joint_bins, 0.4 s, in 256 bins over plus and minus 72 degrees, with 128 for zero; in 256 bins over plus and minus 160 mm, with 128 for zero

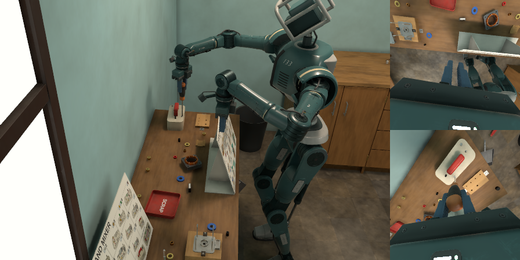R joints 79 43 -79 79 -99 92 -103, 542 -275 234, 0 -2 -100, -68 -73 2, 29. L joints 94 61 -76 106 -83 106 28, 428 298 371, 0 0 -100, -32 -95 0, 13. Torso joints 474. Base. Camera 684 1620 1275, -9 -82 -56, -99 10 2

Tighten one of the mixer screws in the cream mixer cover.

127 128 131 128 127 130 179 0 128 128 128 128 128 128 128 30 128 128 128 128
